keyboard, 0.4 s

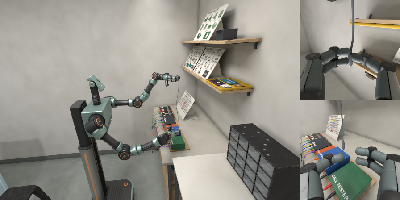R 175 763 1225, 57 14 81, 82 0 -57, 22, tips 0 -20 130, 12 19 130, -12 19 131. L 218 316 1293, 78 0 -63, 63 0 78, 3, tips 0 12 130, 12 -7 130, -12 -9 131. Base. Camera 1800, -3 35 93, 100 8 0

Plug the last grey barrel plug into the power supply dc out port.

L> x3
